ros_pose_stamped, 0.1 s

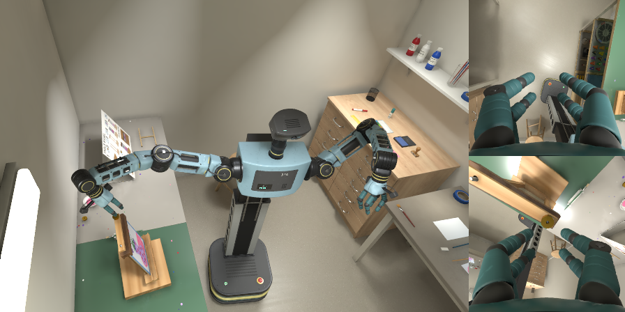R 186 -701 467, -13 30 -94, -70 -70 -13, 40, tips 18 -28 132, 19 28 131, -19 28 131, -19 -28 131. L 340 335 612, 31 0 -95, 26 -96 9, 36, tips 19 26 131, 19 -26 131, -19 -26 131, -19 26 131. Base. Camera 998 -429 1589, -69 18 -70, 13 98 12
right_pose: {position: {x: 0.1860, y: -0.7006, z: 0.4670}, orientation: {x: -0.914, y: 0.369, z: 0.120, w: 0.118}}
right_gripper: {position: 0.0399}
right_thumb: {thumb_x: 0.0182, thumb_y: -0.0277, thumb_z: 0.1316}
right_index: {index_x: 0.0186, index_y: 0.0284, index_z: 0.1311}
right_middle: {middle_x: -0.0186, middle_y: 0.0278, middle_z: 0.1309}
right_ring: {ring_x: -0.0186, ring_y: -0.0276, ring_z: 0.1310}
left_pose: {position: {x: 0.3396, y: 0.3353, z: 0.6117}, orientation: {x: 0.979, y: 0.134, z: 0.155, w: 0.023}}
left_gripper: {position: 0.0356}
left_thumb: {thumb_x: 0.0187, thumb_y: 0.0261, thumb_z: 0.1308}
left_index: {index_x: 0.0186, index_y: -0.0257, index_z: 0.1305}
left_middle: {middle_x: -0.0186, middle_y: -0.0257, middle_z: 0.1315}
left_ring: {ring_x: -0.0186, ring_y: 0.0256, ring_z: 0.1313}
base: {forward: 0.0000, left: 0.0000, turn_left: 0.000}

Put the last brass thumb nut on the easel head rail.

right_pose: {position: {x: 0.1863, y: -0.7003, z: 0.4672}, orientation: {x: -0.914, y: 0.368, z: 0.121, w: 0.117}}
right_gripper: {position: 0.0396}
right_thumb: {thumb_x: 0.0183, thumb_y: -0.0276, thumb_z: 0.1316}
right_index: {index_x: 0.0186, index_y: 0.0287, index_z: 0.1311}
right_middle: {middle_x: -0.0186, middle_y: 0.0273, middle_z: 0.1314}
right_ring: {ring_x: -0.0186, ring_y: -0.0279, ring_z: 0.1309}
left_pose: {position: {x: 0.3394, y: 0.3353, z: 0.6118}, orientation: {x: 0.979, y: 0.134, z: 0.155, w: 0.023}}
left_gripper: {position: 0.0363}
left_thumb: {thumb_x: 0.0187, thumb_y: 0.0263, thumb_z: 0.1307}
left_index: {index_x: 0.0186, index_y: -0.0268, index_z: 0.1305}
left_middle: {middle_x: -0.0186, middle_y: -0.0256, middle_z: 0.1315}
base: {forward: 0.0000, left: -0.0005, turn_left: -0.001}
